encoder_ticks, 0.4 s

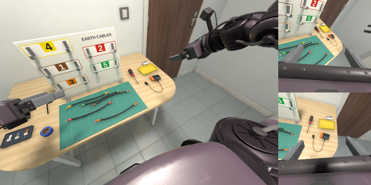R joints 73 117 -38 133 -63 5 -75, 430 -424 349, 80 -6 -59, 12 -96 27, 110. L joints 23 50 12 136 -72 4 -68, 448 118 317, 53 -78 -33, -67 -63 40, 110. Torso joints 618. Base. Camera 123 -40 565, 60 -31 -74, -46 -89 0
2883,3382,1616,3566,1332,2106,1194,110,2305,2613,2185,3597,1229,2089,1271,110,618,0,0,2048

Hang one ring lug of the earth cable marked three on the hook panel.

2882,3380,1620,3567,1329,2105,1196,110,2302,2613,2188,3597,1228,2091,1269,110,618,-3,-43,2067
